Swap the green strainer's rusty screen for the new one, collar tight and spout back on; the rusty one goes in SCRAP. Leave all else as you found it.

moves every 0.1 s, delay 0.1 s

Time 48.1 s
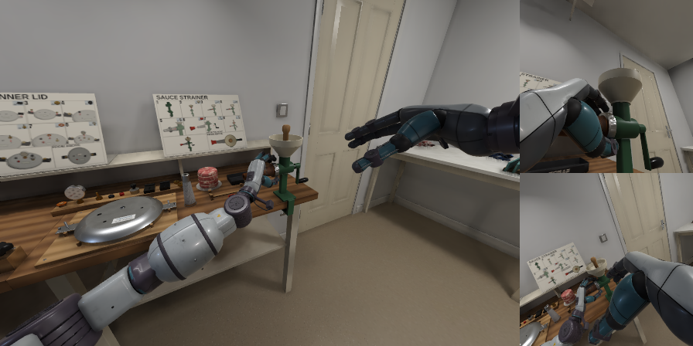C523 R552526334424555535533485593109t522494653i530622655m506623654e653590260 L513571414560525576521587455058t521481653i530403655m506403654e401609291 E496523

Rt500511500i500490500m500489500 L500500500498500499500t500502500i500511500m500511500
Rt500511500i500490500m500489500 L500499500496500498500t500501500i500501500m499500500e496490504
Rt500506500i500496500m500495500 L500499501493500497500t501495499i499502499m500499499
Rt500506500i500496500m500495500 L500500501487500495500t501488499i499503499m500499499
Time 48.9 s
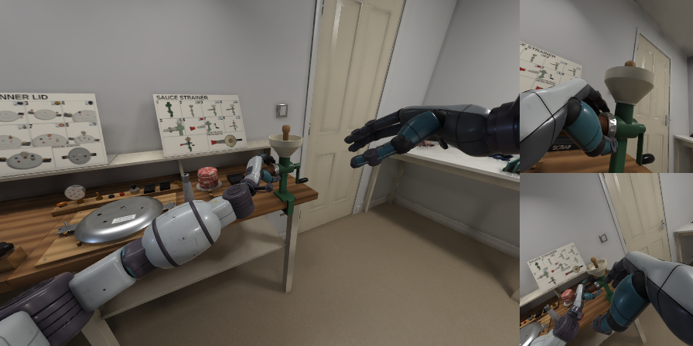C523 R552527334424555535533485593077t522510653i530607655m506607654e653590260 L513571415566539564535560428053t521480653i530407655m506406654e396595297 E496523

Rt500501500i500500499m500499500 L498499503470500488500
Rt500498500 L498500503470500488500e497466512
R499501501i500501500 L499501503470500488500
R496503506501499498500 L499501504470500487500e502472510
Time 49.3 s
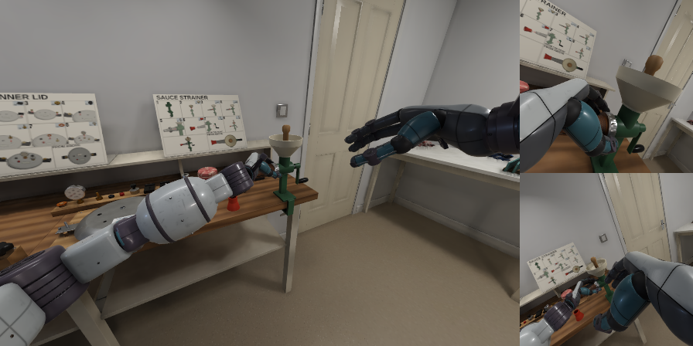C523 R551527334424555535533485593075t521510653i530606654m506606655e653590260 L513570416575548545542518411052t522479653i530407655m506407654e395582302 E496523

R492505513503498496500 L499502504470500487500e504476510
R485509523505496492500 L498503504469500487500
R478515531507495489500 L498503504469501488500
R469520537510494486500 L499503504470501488500
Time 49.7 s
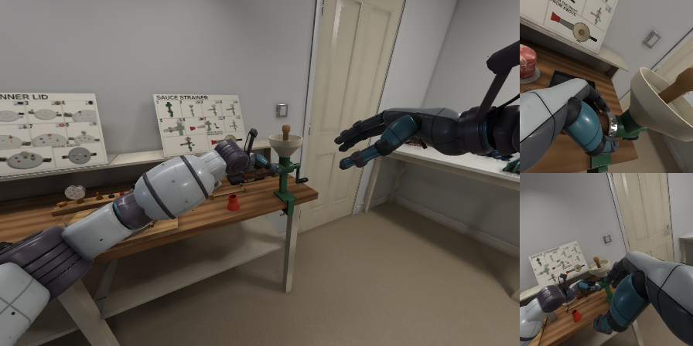C523 R547529340428560535527478594076t521510653i530606655m506606655e651590264 L512570416584548527542477412052t523479653i531406655m506407654e396576304 E496523

R462524538513494484500 L499504503470500487500t498490499m500503500
R456527535516494483500 L499504503470500487500e517493509
R453530530518495482500 L499504503470500487500
R451532525519495482500 L499504503471500488500
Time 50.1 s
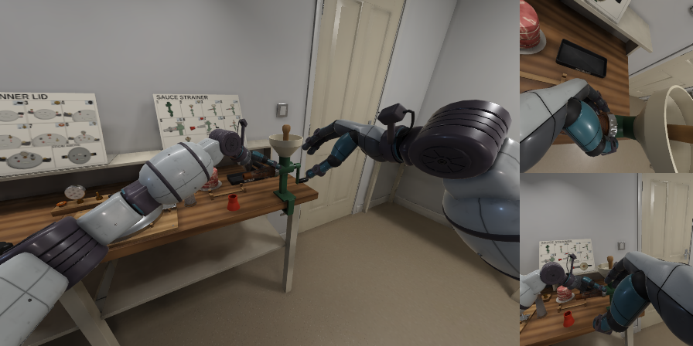C523 R530542357442569543509453588076t521510653i530606655m506606655e639595277 L512570417593535506530431434053t522480653i531407655m506408654e404572309 E496523

R448533522519496483500 L500505502471500488500
R447533520518497485500 L499505502471500487500
R446532520517497486500 L500505502471500487500
R446531520516497487500e461524516 L500505501474500489500
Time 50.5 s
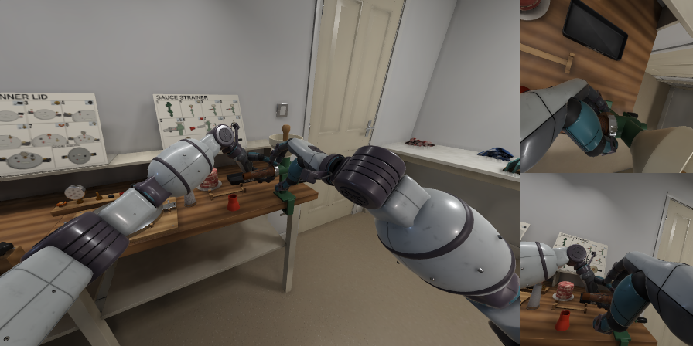C523 R512554366454569556493435575076t521510653i530606655m506606655e628602284 L512571417598519496516408464053t521481653i531407655m506408654e411572311 E496523

R446530520515498488500e461522515 L500504500478500491500
R451527517514498490500e464519512 L500503500485500494500
R459523514511498491500 L500502500490500496500
R471517510508499494500 L498501499495500498500
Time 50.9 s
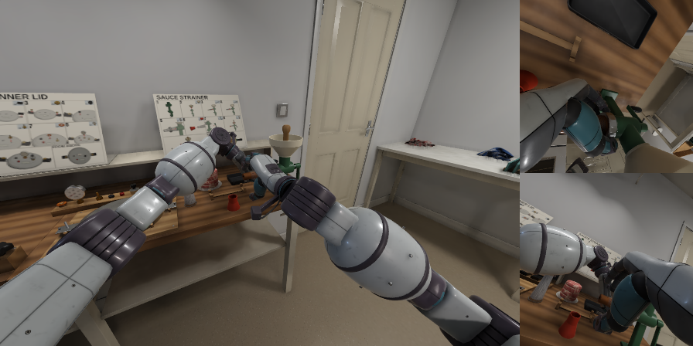C523 R491566374464564568478424561076t522510653i530606655m506606655e612610291 L512572417600505492504401490053t521481653i530407655m506408654e420572314 E496523

R481510507506499496500 L496501498
R490505503
Lt501488498m501502499
hold
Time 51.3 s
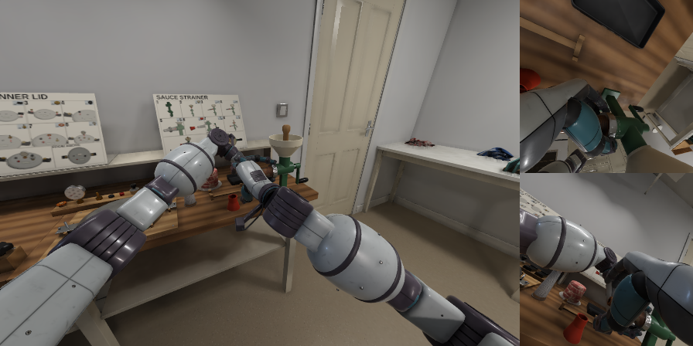C523 R484569377467562571474421556076t522510653i530606655m506606655e605614292 L511572416600503492503400493053t520480653i530407655m505408655e420573314 E496523

R501500500
hold
L499500500
hold
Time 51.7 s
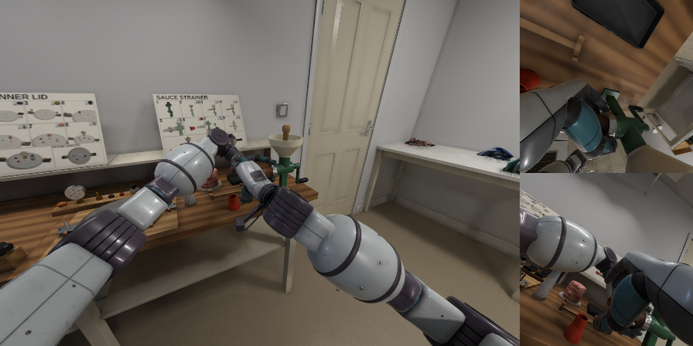C523 R484569377466561571474421556076t522510653i530606655m506606655e605614292 L511572416600503492503400493052t520479653i530407655m506407654e420573314 E496523

R501500501 L499500500
Lt502489499
hold
hold
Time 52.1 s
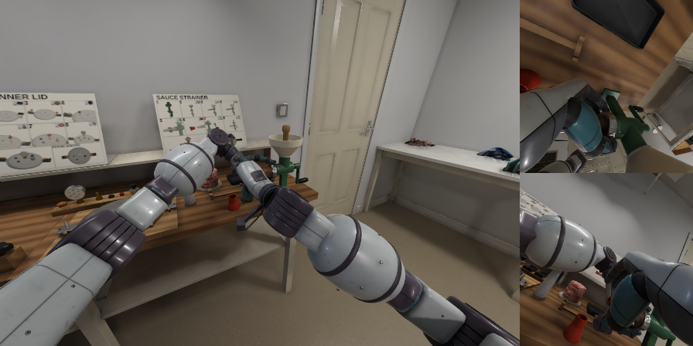C523 R485569377466561571474421556076t522510653i530606655m506606655e605614292 L510572416600503492503400493052t520479653i530407655m506407654e419573314 E496523

R498504504
R497509510
R495516518
R494520522e493506500
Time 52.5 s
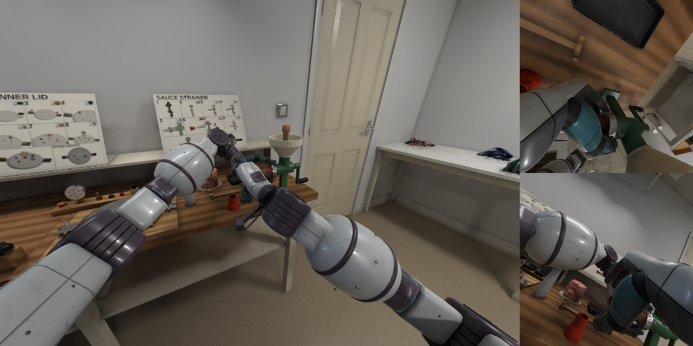C523 R484572380466561571474421556076t522510653i530606655m506606655e605615292 L510572416600503492503400493052t521480653i530407655m506407654e419573314 E496523

R494521523e493505500
R496519521e494505499
R500513516
R503508511 L499500499
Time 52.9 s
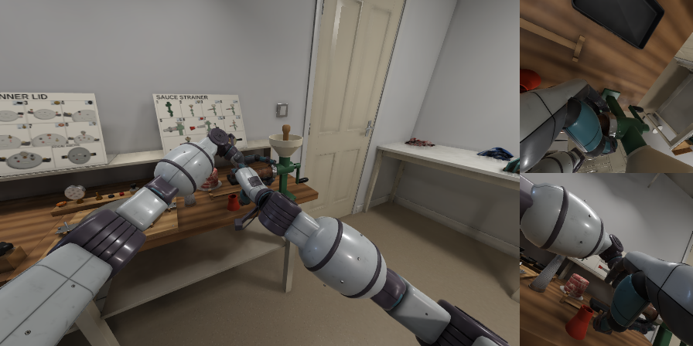C523 R482580390466562571474421556076t522510653i530606655m506606655e602617292 L510572416600503492503400493052t521480653i530407655m506407654e419573313 E496523

R504504508 L498500499
R503503505 L495500498
Rm500501500 L491500496
R501500501 L487501494
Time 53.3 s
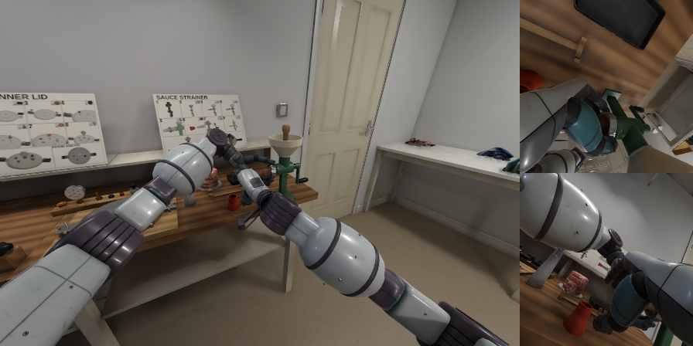C523 R483582392466561571474421556076t522510653i530606655m506606655e602618291 L508572415600503492503400493052t521480653i530407655m506407654e417573313 E496523

L485500492t503489499e483502495
L483501492
L485500493
L489501495
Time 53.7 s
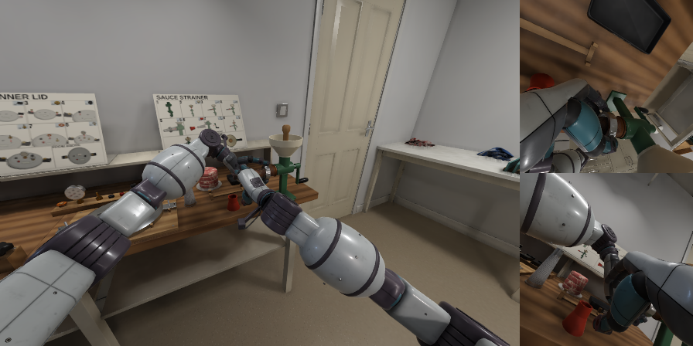C523 R484582392466561571474421555077t521510653i530606655m506607654e602618291 L502572412600503492503400493052t522479653i530406655m506407654e410575310 E496523

R498499498 L495499498
R496497494
R498491486
R502485480 L499500499
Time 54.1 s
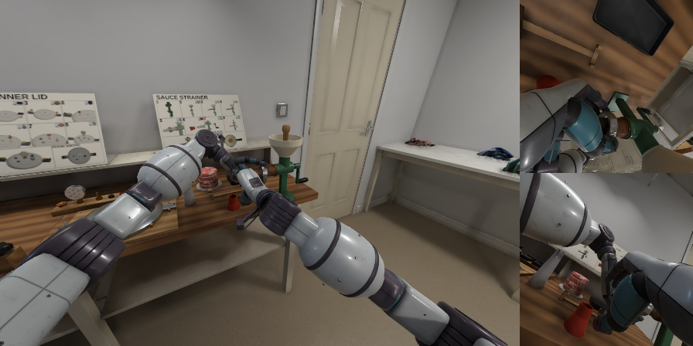C523 R482581391466561571474421556077t521510653i530606655m506607654e602618291 L501572412600503492503400493052t522479653i530406655m506407654e409575310 E496523

R508480475e512492500 L496500497502500501500t500489499i499508499
R511478473e515489500 L491499495504500502500
R510481478 L483499492508500504500
R507487484 L475498488511500505500
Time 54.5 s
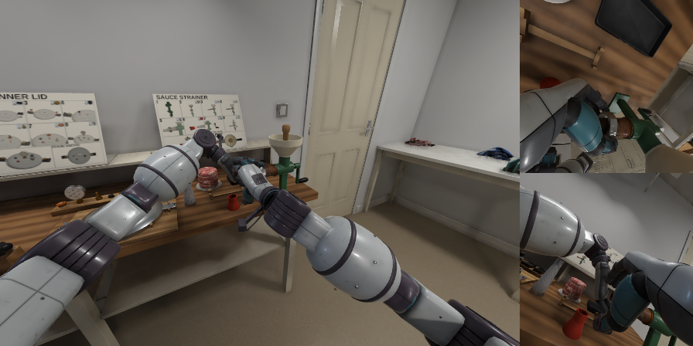C523 R486572380466561572474421555077t521510653i530606655m506607654e605615291 L498572410600506492505401489052t522479653i530406655m506407654e407576309 E496523

R503494492 L468499485515500507500
R501497498 L464498483517501508500
R503497505 L462494483518501508500
R507494511499500499500 L462489484519500508500e458498475
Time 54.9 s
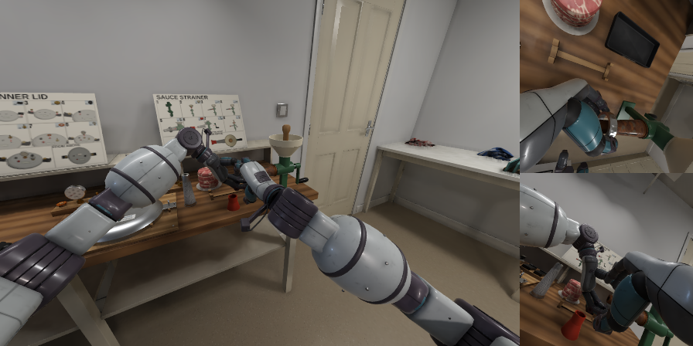C523 R487570378466561571474421555077t521510653i530606655m506607654e608614291 L485572404598518495515407468052t522479653i530406655m506407654e393578302 E496523

R513490519498500499500 L463481487521500510500e460492475
R518487526497500498500 L463472490523501511500e464488477
R521486530497500498500 L463463493525501511500e468485479
R520486529497500499500 L463458495526500512500
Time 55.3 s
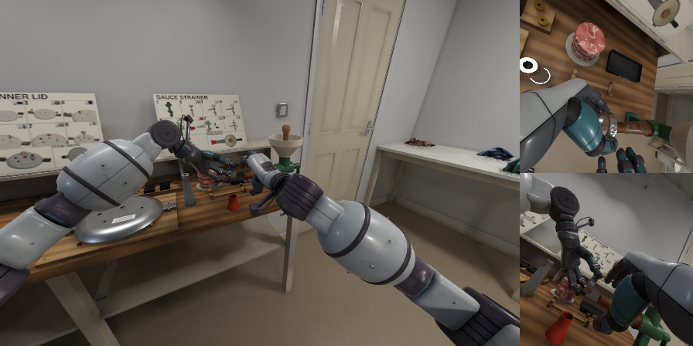C523 R493566386467564569472423558077t522510653i530606655m506607654e611608293 L469563399595533502528424441052t522479653i530406655m506407654e376576292 E496523

R516488523497500499500 L462453496527500512500
R510492515 L462452495527500512500
R505496507 L463453495527500512500
L464455496527500512500e476488477
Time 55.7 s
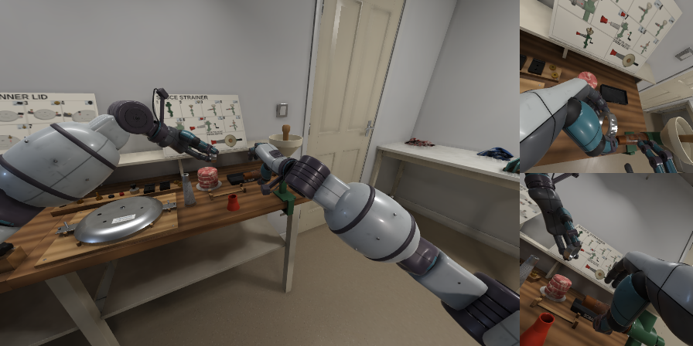C523 R499562395468567567471426560077t521510653i530606655m506607654e614600296 L453545398587546518539458418052t522479653i530406655m506407654e364569283 E496523

L468459496524500511500e479488479
R500500500 L472465497520500509500
L480475498515500506500
L487485499510500504500
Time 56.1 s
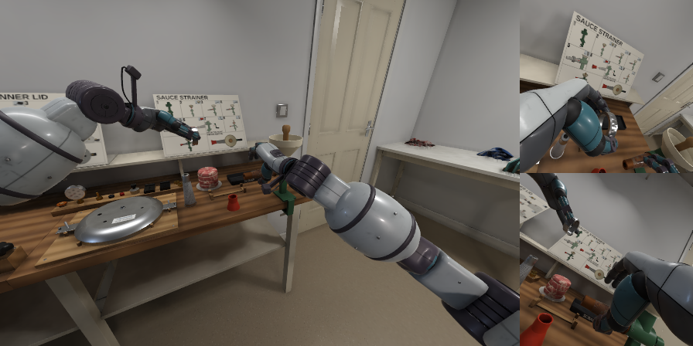C523 R499562395468567567471425560077t522510653i530606655m506607654e615600296 L440529397580550534543493410052t522479653i530406655m506407654e356565275 E496523

L494493499
L498497500502500500500
hold
hold
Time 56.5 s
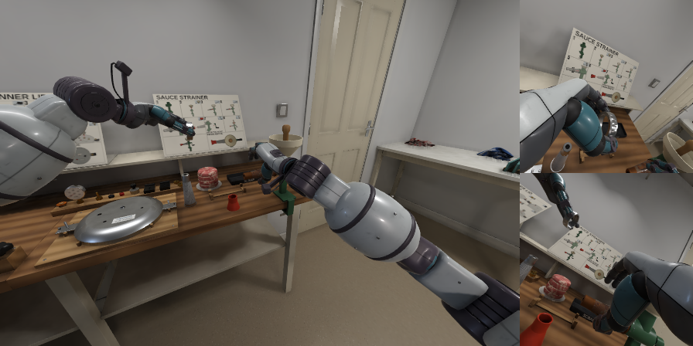C523 R499562395468567567471425560077t522510653i530606655m506607654e615600296 L437526397578550537543500410052t522479653i530406655m506407654e354565272 E496523

hold
hold
L501500500
hold
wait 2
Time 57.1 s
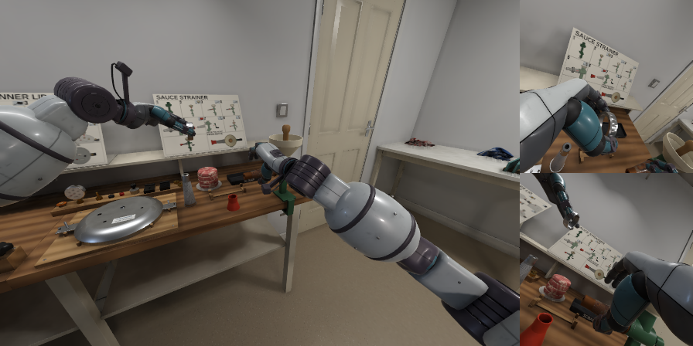C523 R499562395468567567471425560077t522510653i530606655m506607654e614600296 L438526397578550537543500410052t522479653i530406655m506407654e354565272 E496523

R499502502t500502500i500499500m500498500
R498504504t500506500i500495500m500495500
R497507507500501500500t500509500i500492500m500491500
R496510509t500511500i500489500m500490500
R494512512t500501500i500499500m500499500
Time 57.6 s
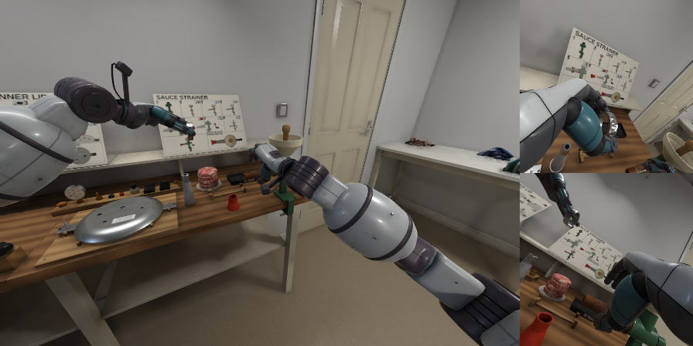C523 R499563396468567567472426560067t522514653i530602655m506602655e613601296 L438526397578550537543500410052t522479653i530406655m506407654e354565272 E496523

R494513513t500505500i500497500m500499500e493504502
R494513512t500499500i500498500m500498500e493503502 Lt500490499
R495511511500501500500t500503500i500495500m500495500e493504502
R496508508t500501500i500499500m500499500
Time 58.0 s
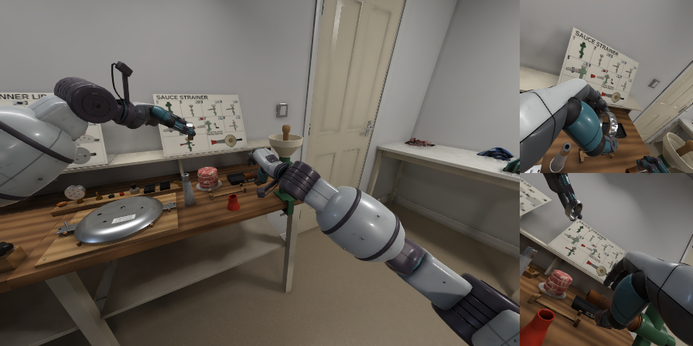C523 R496568402469567568472426561057t522520653i530597655m506598655e610603297 L438526397578550537543500410052t521479653i530406655m506407654e354565272 E496523

R498506505t500506500i500497500m500499500
R499503502t500502500i500499500m500498500
Rt500502500i500497500m500498500
Rt500499500i501500500
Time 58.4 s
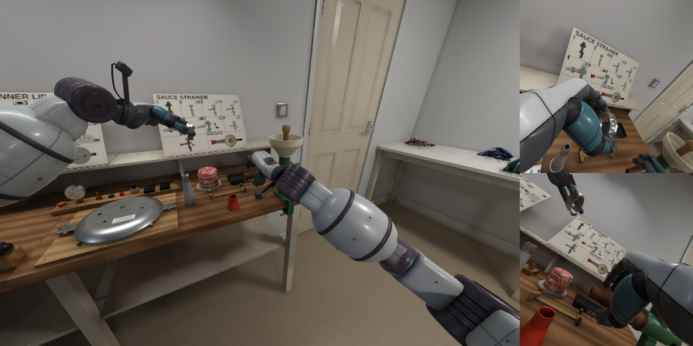C523 R495571404469567568472426561050t522523653i530593655m506595655e608604298 L438526397578550537543500410053t521480653i530407655m506407654e354565272 E496523

Ri501500500
Rt500501500i500498500m500498500
Rt500505500i500494500m500495500
Rt500508500i499491500m500491500
Rt500511500i500489500m500490500
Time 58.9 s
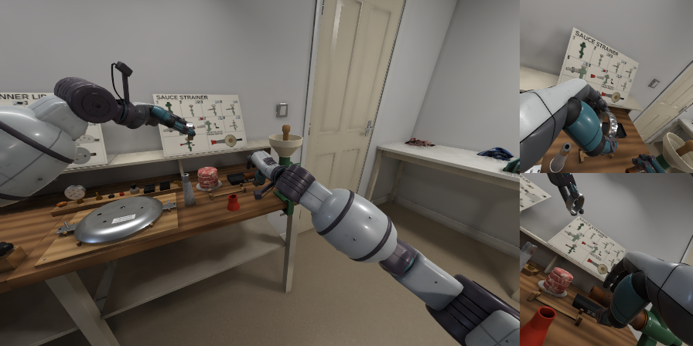C523 R495571404469567568472426561047t522524653i530591655m506592655e608604298 L438526397578550537543500410053t521480653i530407655m506407654e354565272 E496523

Rt500511500i500489500m500489500
Rt500511500i500492500m500489500
Rt500498500i500497500m500499500
Rt500508497i500494498m500498498
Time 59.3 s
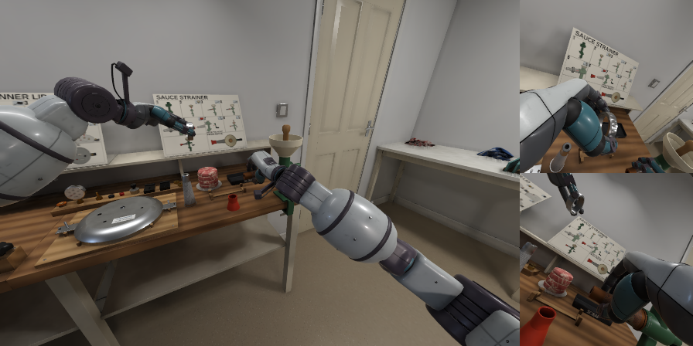C523 R495571404469567568472426561026t522533654i530579655m506581655e608604298 L438526397578550537543500410053t521480653i530407655m506407654e354565272 E496523

Rt501518494i500488496m500495497
Rt502527491i499484494m500492496
hold
Ri499483494m500490496
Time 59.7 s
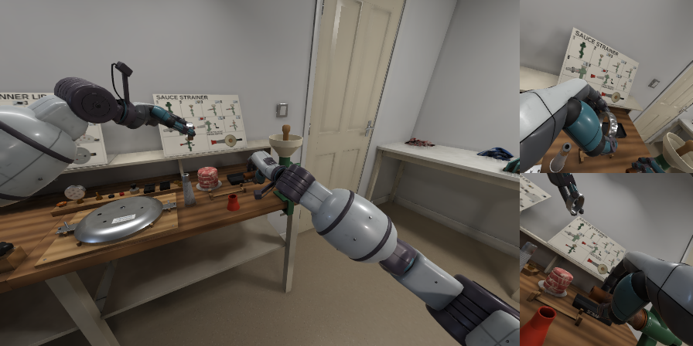C523 R495571404469567568472426561025t522535653i530578655m506581654e608604298 L438526397578550537543500410053t521480653i530407655m506407654e354565272 E496523

Rt503525493m500491497
R499499499
R498499499
R496500498
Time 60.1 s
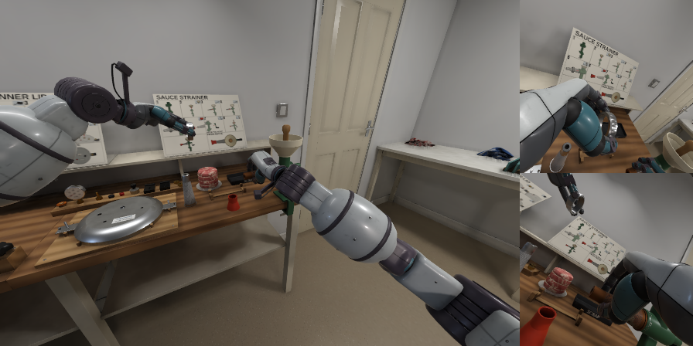C523 R495571404469567568472426561024t521535653i529578654m505580654e608604298 L438526397578550537543500410053t521480653i530407655m506407654e354565272 E496523

R495500497
R492500495500499500500
R488499494
R483499492
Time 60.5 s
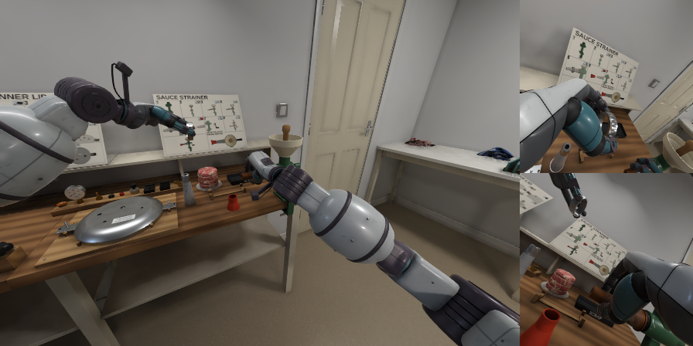C523 R492571402469567567472426561024t522535653i529578654m505580654e607604298 L438526397578550537543500410053t521480653i530407655m506407654e354565272 E496523

R479500489 Lt502489499
R475500487
R472499487e481504507
R471499486
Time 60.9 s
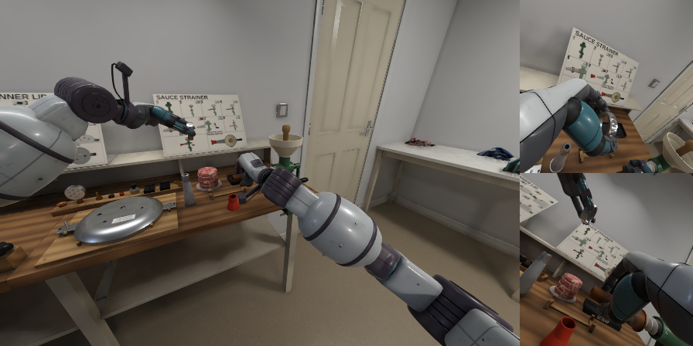C523 R481571397469567567472426561024t522535653i529578654m505580654e599607301 L438526397578550537543500410052t521480653i530406655m506407654e354565272 E496523

R471499486
R472500486
R475499488
R482499491
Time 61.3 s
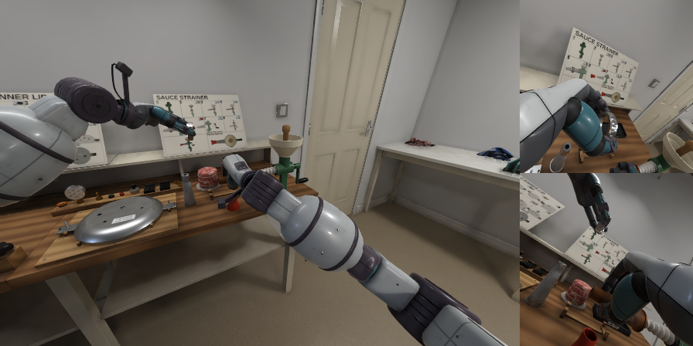C523 R471571393469567567472426561024t522535653i529578654m505580654e591609303 L438526397578550537543500410052t521480653i530406655m506407654e354565272 E496523

R488500494
R494500497e498499502
Rt501525492
hold
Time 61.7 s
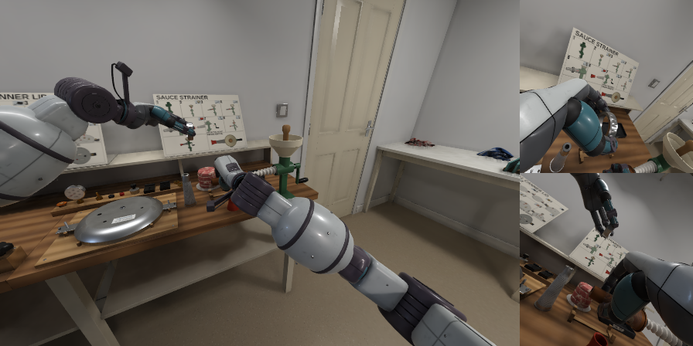C523 R467571390469567567472426561024t522535653i529578654m505580654e586610304 L438526397578550537543500410052t521480653i530406655m506407654e354565272 E496523

hold
R497499503499502498500
R492497508497505496500
R487495517494508493500
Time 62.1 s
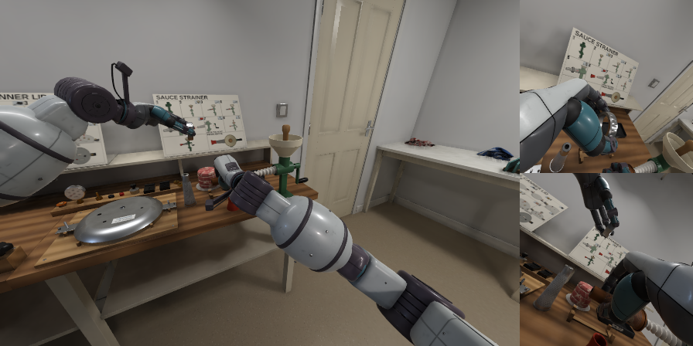C523 R466571391471568567472427562024t521535653i529578654m505580654e586609305 L438526397578550537543500410052t521480653i530406655m506407654e354565272 E496523

R484493526491511491500
R487491537488511489500e457461529
R492489547486510488500e459453528
R502490556485507489500e466451524
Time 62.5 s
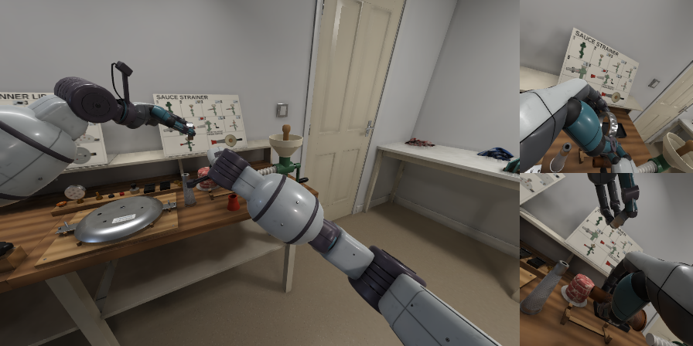C523 R462569404490580559472440575024t521535653i529578654m505580654e571599314 L438526397578550537543500410052t521480653i530406655m506407654e354565272 E496523

R508493561485504492500e471454519
R513500564486502495500e476460514
R513506564487500496500e474463511
R513516562488500497500e472467508
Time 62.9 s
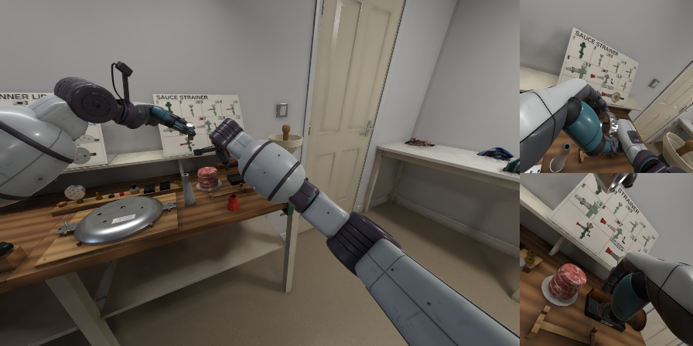C523 R466569431502592538471464589024t521535653i529578654m505580654e555576323 L438526397578550537543500410052t521480653i530406655m506407654e354565272 E496523

R512522559490500499500
R511524553492500500500
R510521545494499500500
R507515532496499500500
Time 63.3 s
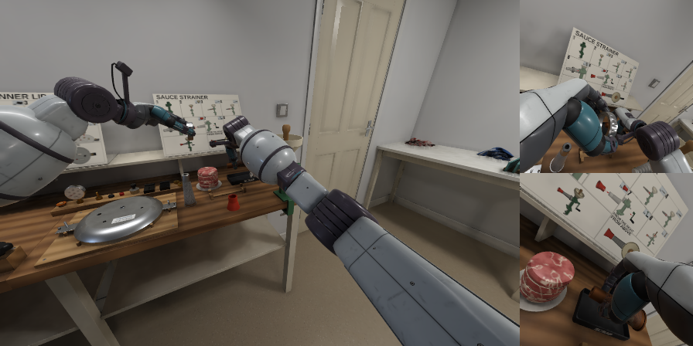C523 R471578452503597524470478593024t521535653i529578654m505580654e541563325 L438526397578550537543500410052t521480653i530406655m506407654e354565272 E496523

R505510522498500500500e479477500
R502504512e490485500
R502501505
hold
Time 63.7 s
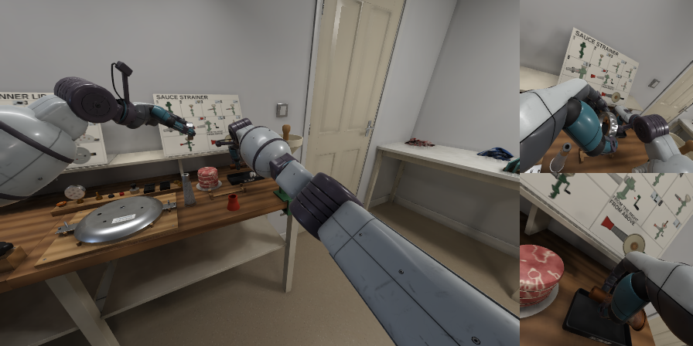C523 R472581458503598522470480593024t521535653i529578654m505580654e534556325 L438526397578550537543500410052t521480653i530406655m506407654e354565272 E496523

hold
R500503501
R499507500e502501501
R499514500e505502501
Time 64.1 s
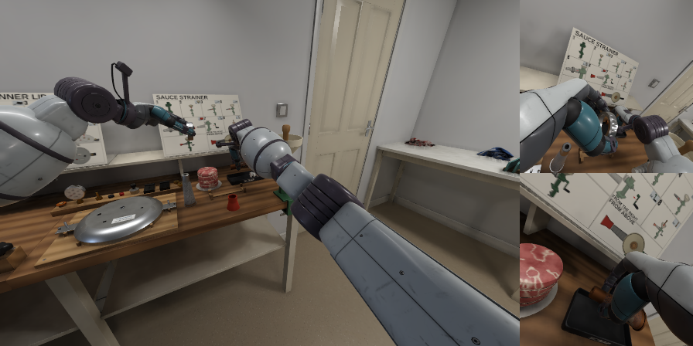C523 R472582458503597523470479593024t521535653i529578654m505580654e535557325 L438526397578550537543500410052t521480653i530406655m506407654e354565272 E496523

R500518500500501499500
R500522500
R499521500500501500500
R500517501501501500500
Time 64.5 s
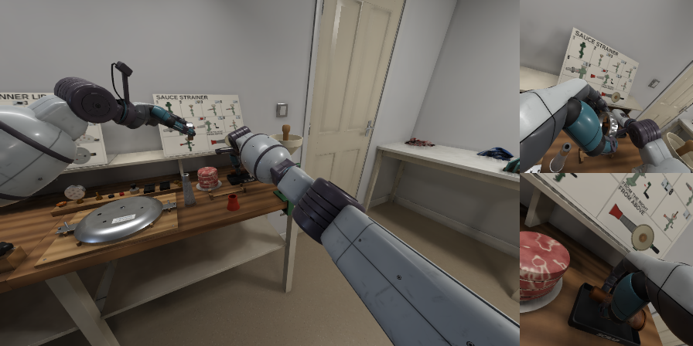C523 R472590458504597522471480594024t521535653i529578654m505580654e536559325 L438526397578550537543500410052t521480653i530406655m506407654e354565272 E496523

R500513500
R500510500
R500507500
R500504500
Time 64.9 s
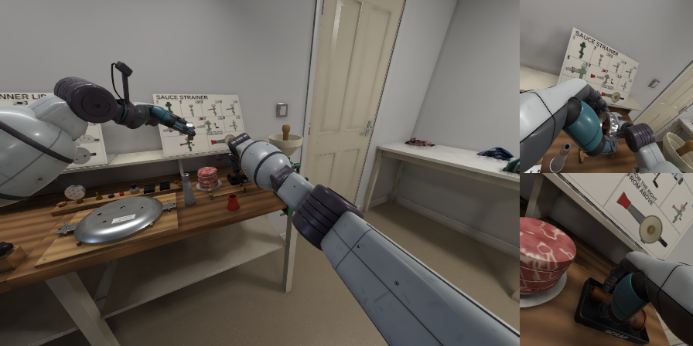C523 R472595458504597523472479594024t521535653i529578654m505580654e536563324 L438526397578550537543500410052t521480653i530406655m506407654e354565272 E496523

R500503499
hold
hold
hold
Rt501513497i500492498m501495499
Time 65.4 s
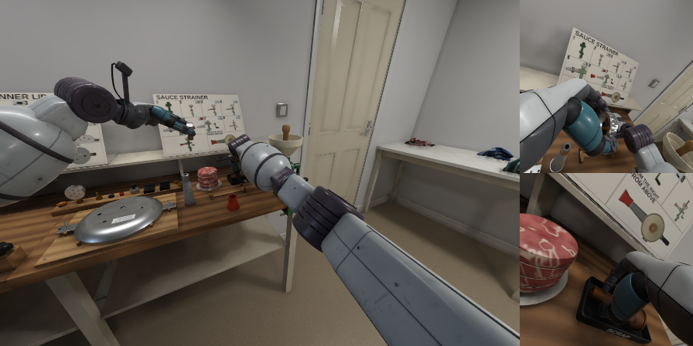C523 R472596458504597523472479594024t521535653i529578654m505580654e537564324 L438526397578550537543500410052t521480653i530406655m506407654e354565272 E496523

Rt501500500i500499500m500499500
Rt500499500i500501500m500501500
hold
Rt500500499i500501500m500501500
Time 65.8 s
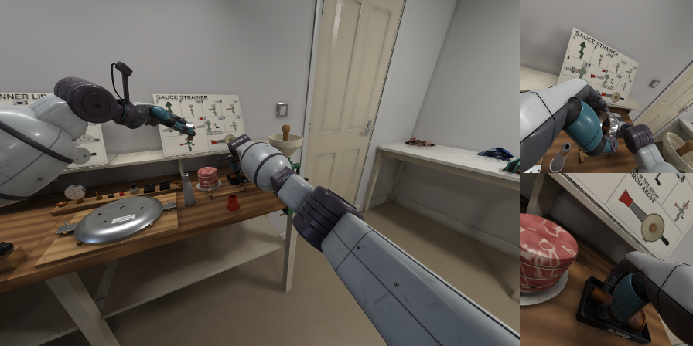C523 R472596458504597523472479594028t521532653i529579655m505581655e537564324 L438526397578550537543500410052t521480653i530406655m506407654e354565272 E496523

Ri500501500m500501500
Rt500498500i500503500m500503500
hold
R500498500m500501499
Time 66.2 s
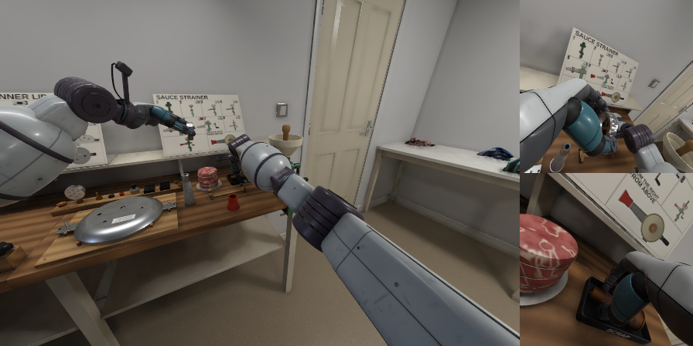C523 R472596458504597523472479594032t521531653i529582655m505584655e537564324 L438526397578550537543500410052t521480653i530406655m506407654e354565272 E496523

R500496499t500501500i500502500
R500490498t500501500
R500485496
R499480493500501501500m500501501
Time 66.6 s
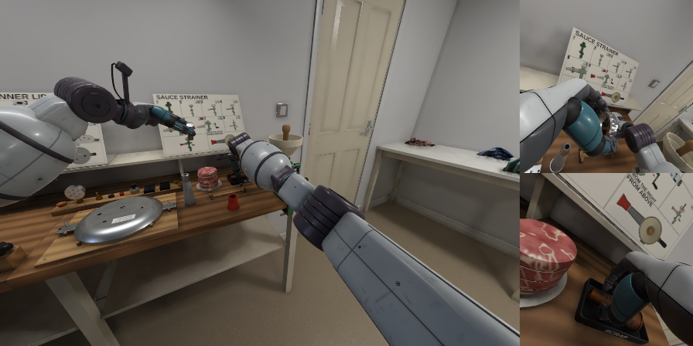C523 R472593457504597523472479594032t521531653i529584655m505584654e537564324 L438526397578550537543500410052t521480653i530406655m506407654e354565272 E496523

R498479489500502504500
R497480484501504508500e525509501
R497485478502506513500
R496490472503508518500
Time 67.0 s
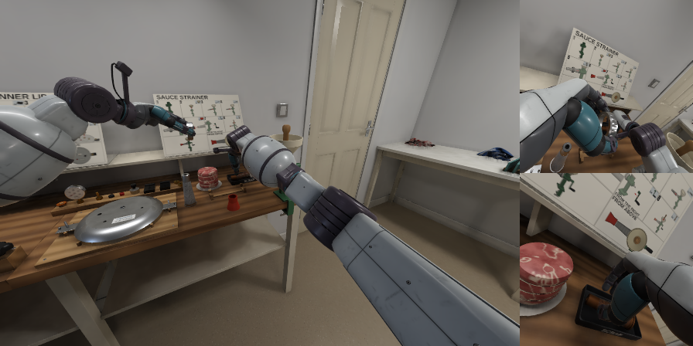C523 R470584451496597525480474594033t521531653i529584655m505585655e547567325 L438526397578550537543500410052t521480653i530406655m506407654e354565272 E496523

R495495466504510523500
R493497462505511526500
R492499460505511527500
R489500458505510526500e518552480
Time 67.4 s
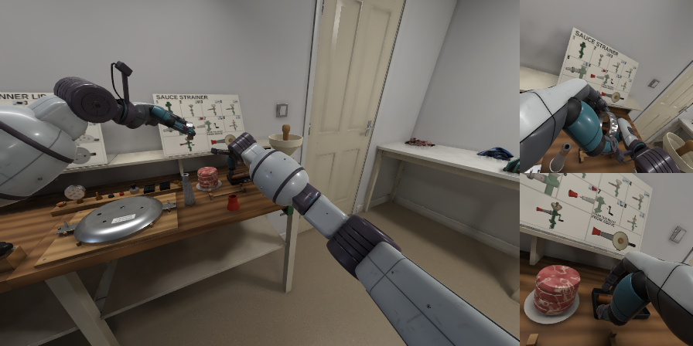C523 R467582438471590534501465594033t521531653i529584655m505585655e558582321 L438526397578550537543500410052t521480653i530406655m506407654e354565272 E496523

R485502456504509524500e509549478
R479504452503508521500e499548477
R473508449502507519500e490548476
R470509448502506518500e484547474
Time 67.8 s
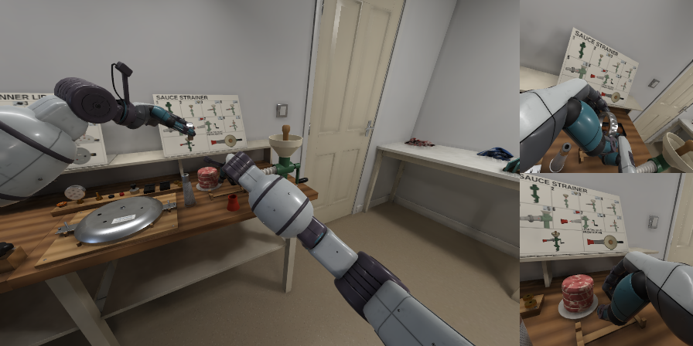C523 R459582420450574544525464590033t521531653i529584655m505585655e563603313 L438526397578550537543500410052t521480653i530406655m506407654e354565272 E496523

R470509449502505517500e480545471
R473509454503506518500e479542469
R477509462503506521500e486535473
R483508471504507523500e491531475
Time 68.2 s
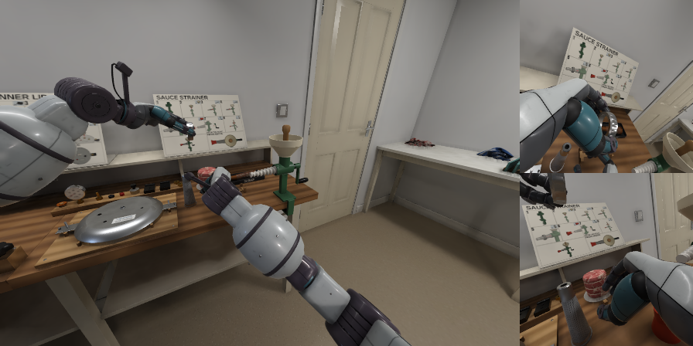C523 R448585401437558551541469586033t521531653i529584655m505585655e556622301 L438526397578550537543500410052t521480653i530406655m506407654e354565272 E496523

R489507479504508525500e486533470
R493505484505508527500e485531469
R494505487505508528500e484527471
R495505489505508527500e479525470
